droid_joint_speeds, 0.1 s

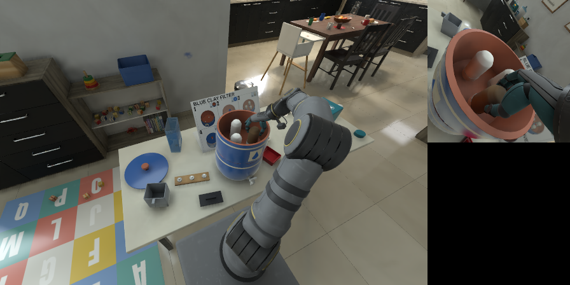R joints 71 27 27 91 27 64 -97, 414 -262 263, 0 -2 -100, 79 61 -1, 39, tips 14 13 104, 19 65 105, 3 65 105. Torso joints 538. Base. Head -25 48. Camera 10 124 779, 61 -28 -74, -42 -91 0

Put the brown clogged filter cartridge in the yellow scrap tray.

[-0.45, 0.79, 0.14, -1.25, -0.80, 1.40, -1.10, 0.69, 0.000, 0.000, 0.000, 0.000, 0.000, 0.000, 0.000, 0.000, 0.000, 0.001, 0.000, 0.000, 0.00, 0.00, 0.00]
